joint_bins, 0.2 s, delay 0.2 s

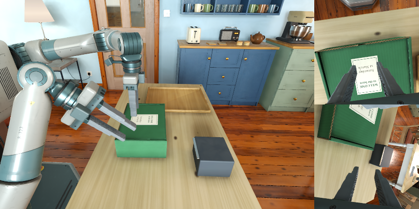R joints 54 24 -24 125 34 -114 124, 678 -196 174, 73 12 -67, 66 10 74, 40. L joints 100 11 -88 75 98 -96 66, 669 0 130, 0 0 -100, -2 100 0, 50. Torso joints 545. Base. Camera 784 -593 497, -3 87 -50, 100 4 1

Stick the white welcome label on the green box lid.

128 128 128 128 128 128 128 80 134 137 130 128 132 121 120 119 128 128 128 128
